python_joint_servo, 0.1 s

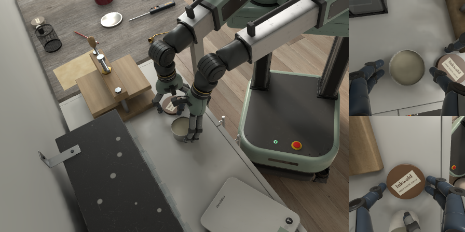R joints 32 82 58 0 -82 -160, 449 -423 16, 0 0 -100, -61 79 0, 83, tips 0 -53 145, 12 48 146, -12 46 146. L joints -45 84 200 6 -60 77, 542 -355 42, 23 -36 -91, -84 -55 0, 95, tips 0 57 146, 12 -55 147, -12 -56 147. Torso joints 598. Camera 1073 -104 902, -52 -28 -81, -28 95 -14
right.servo_j([0.563, 1.429, 0.058, -0.001, -1.434, -2.795])
right.gripper.move(0.083)
right.move_thumb(0.000, -0.053, 0.145)
right.move_index(0.012, 0.048, 0.146)
right.move_middle(-0.012, 0.046, 0.146)
left.servo_j([-0.788, 1.467, 0.200, 0.101, -1.039, 1.336])
left.gripper.move(0.095)
left.move_thumb(0.000, 0.057, 0.146)
left.move_index(0.012, -0.055, 0.147)
left.move_middle(-0.012, -0.056, 0.147)
torso.move(0.598)

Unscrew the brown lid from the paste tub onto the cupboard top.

right.servo_j([0.562, 1.446, 0.056, -0.002, -1.447, -2.794])
right.gripper.move(0.101)
right.move_thumb(0.000, -0.057, 0.145)
right.move_index(0.012, 0.060, 0.146)
right.move_middle(-0.012, 0.061, 0.146)
left.servo_j([-0.789, 1.450, 0.208, 0.104, -1.021, 1.327])
left.gripper.move(0.096)
left.move_index(0.012, -0.056, 0.147)
